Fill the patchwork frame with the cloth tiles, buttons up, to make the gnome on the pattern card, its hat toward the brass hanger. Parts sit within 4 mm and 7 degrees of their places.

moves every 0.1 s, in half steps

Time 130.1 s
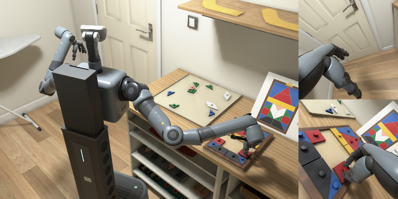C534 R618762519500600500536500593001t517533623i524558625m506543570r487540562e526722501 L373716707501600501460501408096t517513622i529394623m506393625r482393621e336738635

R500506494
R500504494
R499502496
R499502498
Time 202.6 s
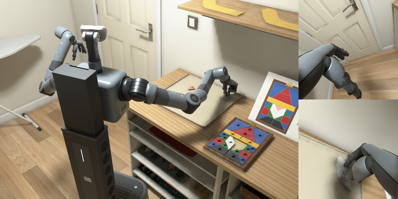C534 R623766655500600500586500551003t517532624i525559626m506544575r487540567e550723568 L373716707501600501460501408096t517513622i529394623m506393625r482393621e336738635

R500500500t500501499
R500502500t501504498i500494497m500500499r500500499
Rm500500497r500500497
R498498499t501505499i500496498
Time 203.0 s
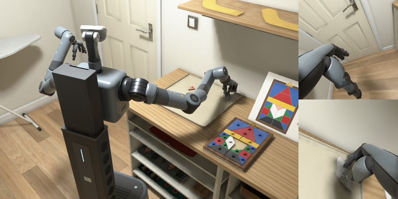C534 R623766655500600500586500551002t516532624i524556625m506544574r487540566e550723568 L373716707501600501460501408096t517513622i529394623m506393625r482393621e336738635

R500482500m500500497r500500497
R501462498
R500446494
R497444481500504500500
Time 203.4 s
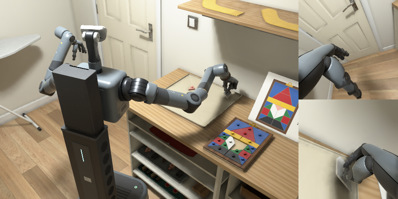C534 R623759655500600500586500551002t516532624i524557625m506544571r487540563e552721567 L373716707501600501460501408096t517513622i529394623m506393625r482393621e336738635

R496460453500510500500e510486453
R495482426499518502500e506492429
R493494401499524502500
R489500383499526502500
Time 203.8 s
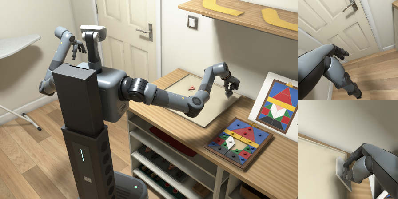C534 R622754640500600500591500540002t516532624i524557625m506544570r487540563e553719553 L373716707501600501460501408096t517513622i529394623m506393625r482393621e336738635

R489502375499528502500
R490502373500530500500
R489502375500530500500
R489502375498530501500
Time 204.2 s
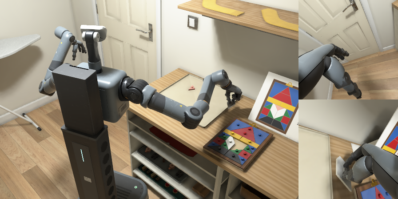C534 R620754616501600501597499523002t516532624i524557625m506544570r487540563e548719530 L373716707501600501460501408096t517513622i529394623m506393625r482393621e336738635

R489502375498528501500
R490502373499528502500
R490502373499530502500
R490502373498530501500
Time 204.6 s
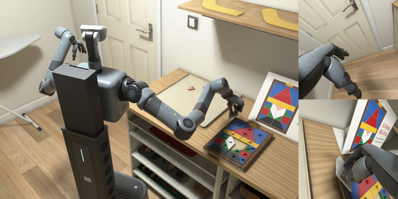C534 R617754586500600501600500499002t516532624i524557625m506544570r487540563e538722514 L373716707501600501460501408096t517513622i529394623m506393625r482393621e336738635

R490502373498530501500e449510443
R490502373498530501500e448508447
R490502373499530502500e446508453
R492502374499530502500e447508459
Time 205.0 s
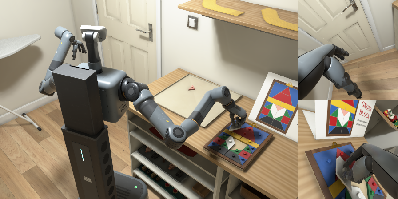C534 R615754559500600501597500477002t516532624i524557625m506544570r487540563e526725503 L373716707501600501460501408096t517513622i529394623m506393625r482393621e336738635

R491506378498530501500e449508466
R490508388498528499500e452506471
R494516414500520500500
R495522441499514502500
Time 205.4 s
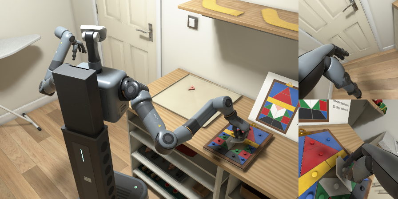C534 R613755535500600501591500459002t516532624i524557625m506544570r487540563e516726496 L373716707501600501460501408096t517513622i529394623m506393625r482393621e336738635

R498522468
R501518490498502499500
hold
R499502502
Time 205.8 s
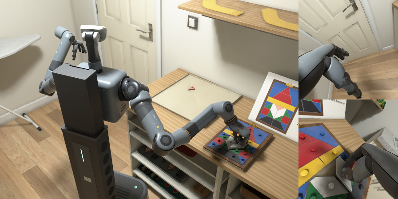C534 R613759531500600500590500456002t516532624i524557625m506544570r487540563e514727496 L373716707501600501460501408096t517513622i529394623m506393625r482393621e336738635

hold
hold
hold
R500502500501498496500
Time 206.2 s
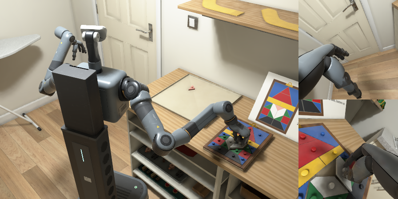C534 R613759531500600500590500456002t516532624i524557625m506544570r487540563e514727496 L373716707501600501460501408096t517513622i529394623m506393625r482393621e336738635

R502506501504496493500
R500506500504496491500
R498506499505498489500
R496506499504500491500
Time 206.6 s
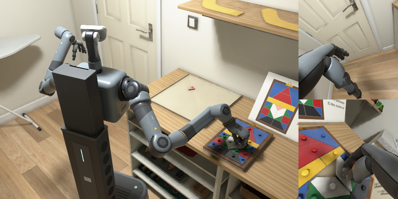C534 R613760531507600503590495458002t516532624i524557625m506544570r487540563e510729495 L373716707501600501460501408096t517513622i529394623m506393625r482393621e336738635

R496504499
R495502497
R493502496
R496504499499500504500
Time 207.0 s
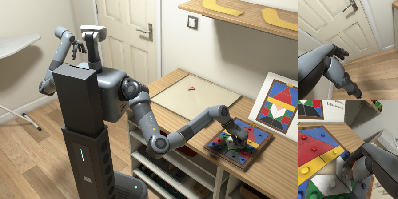C534 R612761531508600504590494458002t516532624i524557625m506544570r487540563e508730495 L373716707501600501460501408096t517513622i529394623m506393625r482393621e336738635

R500506500496500507500
R506508502496500509500
R506508500496500509500
R506508500496500507500
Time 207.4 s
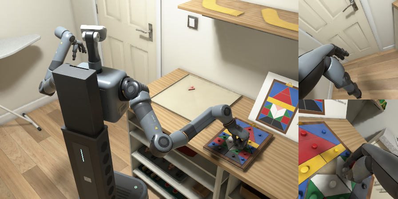C534 R613763531502600501591499458002t516532624i524557625m506544570r487540563e511729495 L373716707501600501460501408096t517513622i529394623m506393625r482393621e336738635

R504506499497500505500
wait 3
Rt502504499i500497499m500500499
R500500500t501501500i500499500
Rt500499500i500501500m500500501
Rt500498500i500501500m500500501
R500498500t500498500i500502500
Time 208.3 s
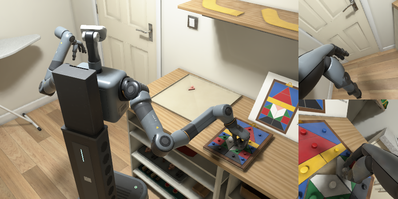C534 R613763531500600500591500458003t516531624i524558625m506544571r487540563e513729496 L373716707501600501460501408096t517513622i529394623m506393625r482393621e336738635

R500496500t500497500i500503500
R500490500t500495500i501507500r500500501
R500482500t500494500i501509500m500500502r500500502e503490495
R498472506500498500500t500497500m500500503r500500503e505488495
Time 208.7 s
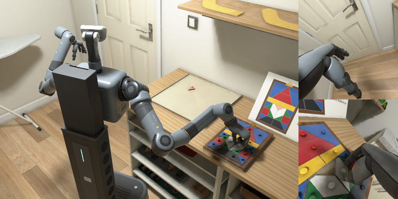C534 R613760531500600500591500458013t516525624i525566625m506544572r487540564e513728496 L373716707501600501460501408096t517513622i529394623m506393625r482393621e336738635

R495466517500494500500m500500503r500500503e507490498
R488474544502486501500m500500502e506494500
R480488569500478500500
R471496594500470500500m500500501
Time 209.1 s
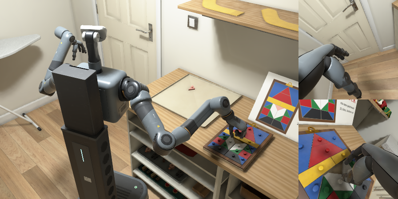C534 R610756542500600500595500470015t516525624i525568626m506544574r487540566e515726496 L373716707501600501460501408096t517513622i529394623m506393625r482393621e336738635

R467498611500464500500
R465500619500462500500e526496513
R463500618500462500500e531492516
R463498616502462501500e534494521
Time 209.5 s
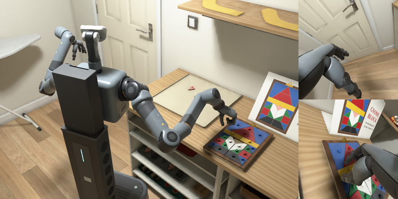C534 R602756568500600499600500498015t516525624i525568626m506544575r487540566e520726499 L373716707500600501460501408096t517513622i529394623m506393625r482393621e336738635

R465498617502462501500e538494527
R465500617502462501500e543494532
R465500617502462501500e548492539
R465498619502462501500e550490544
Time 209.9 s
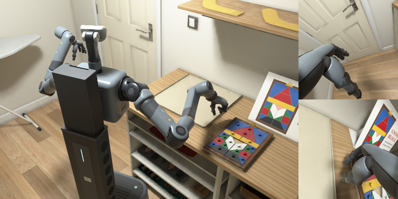C534 R594756594500600500596500526015t516525624i525568626m506544575r487540566e529724506 L373716707501600501460501408096t517513622i529394623m506393625r482393621e336738635

R465498619500462500500
R465500617500462500500
R465500617502462501500
R465498617502462501500
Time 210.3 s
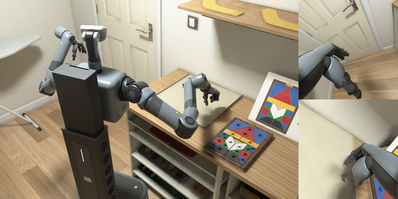C534 R586756620500600499585500553015t516525624i525568626m506544575r487540566e541721518 L373716707500600501460501408096t517513622i529394623m506393625r482393621e336738635

R467498617502462501500
R467498617502462501500
R467498619502462501500
R465498619502462501500
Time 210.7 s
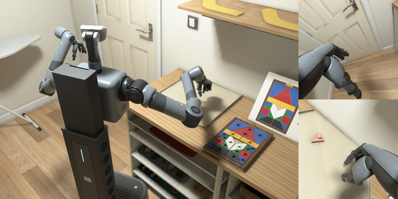C534 R580756642500600499569501572015t516525624i525568626m506544575r487540566e550720536 L373716707500600501460501408096t517513622i529394623m506393625r482393621e336738635

R465500619502462501500
R465502619504462501500
R465504617504462501500
R469514603502466501500
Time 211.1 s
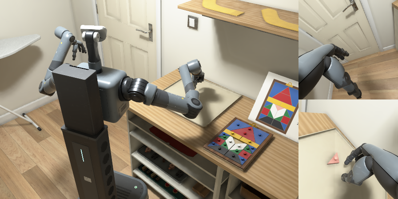C534 R571757671500600499543501590015t516525624i525568626m506544575r487540566e552723557 L373716707500600501460501408096t517513622i529394623m506393625r482393621e336738635

R476520585502472501500
R483522556502482501500
R490518529502492501500
R496510509
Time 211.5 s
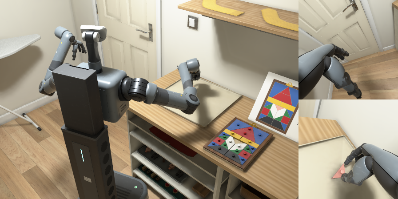C534 R568761681500600499532501595015t516525624i525568626m506544575r487540566e550725569 L373716707500600501460501408096t517513622i529394623m506393625r482393621e336738635

hold
R500500500
hold
R500502500t501504500i500495500
R500514500t500506500i499493500
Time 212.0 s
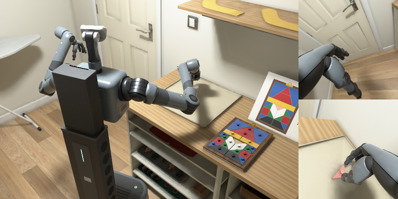C534 R568761681500600500533500595011t517527624i525566626m506544575r487540566e549725569 L373716707501600501460501408096t517513622i529394623m506393625r482393621e336738635

R502524501t500506500i499493500
R502524501t500505499i499492499
R500516500t500505499i499492499
R500508500t500504500i499493500
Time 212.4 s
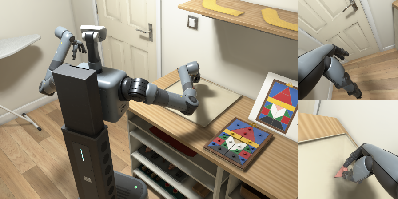C534 R568766681500600500533500595001t516533623i524557625m506544575r487540566e549727569 L373716707501600501460501408096t517513622i529394623m506393625r482393621e336738635

Rt501500500i500498499
Rt501502499i500497498m500500498r500500499
R501506498m500500497r500500497
Rm500500497
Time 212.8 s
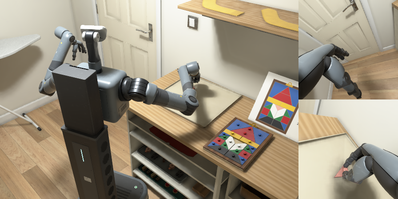C534 R568766681500600500533500595001t517533623i524557625m506544573r487540564e549727569 L373716707501600501460501408096t517513622i529394623m506393625r482393621e336738635

R500500500m500500497r500500497
R500484500
R501466498
R502448492501502498500
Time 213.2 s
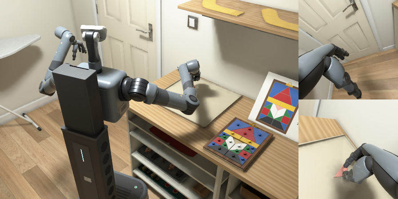C534 R568763681499600500533500594002t517532623i524557625m506544570r487540562e549726569 L373716707501600501460501408096t517513622i529394623m506393625r482393621e336738635

R505442483501506498500
R513458460500514500500
R522482433499524502500e512486439
R531496407499534502500
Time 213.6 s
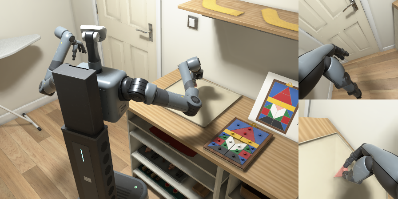C534 R572754670500600500546500589002t517532623i524557625m506544570r487540562e552722562 L373716707501600501460501408096t517513622i529394623m506393625r482393621e336738635

R537498392500540500500
R536500385500544500500
R536502385500544500500
R538502386498544499500
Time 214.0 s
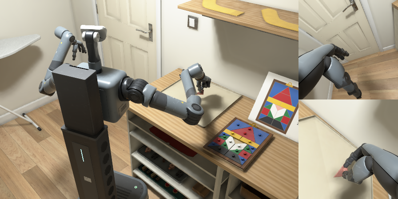C534 R580754645500600501572499570002t517532623i524557625m506544570r487540562e551719540 L373716707501600501460501408096t517513622i529394623m506393625r482393621e336738635

R539502384498544501500
R539502384498542501500
R539500384498542499500
R538502386498544499500
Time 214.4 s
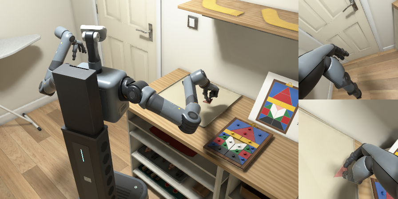C534 R588753620500600501590499543002t517532623i524557625m506544570r487540562e545718523 L373716707501600501460501408096t517513622i529394623m506393625r482393621e336738635

R538502386498544501500
R539502384498544501500
R539502382498544499500
R539502382498544499500
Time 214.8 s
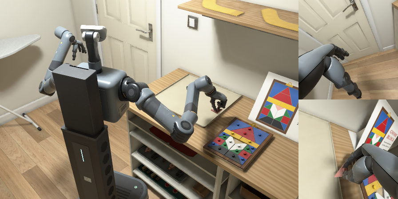C534 R596754595500600501599500512002t517532623i524557625m506544570r487540562e536722511 L373716707501600501460501408096t517513622i529394623m506393625r482393621e336738635

R539502384498544499500
R539504384498544501500
R539504382499546502500e468506473
R539502382500546500500
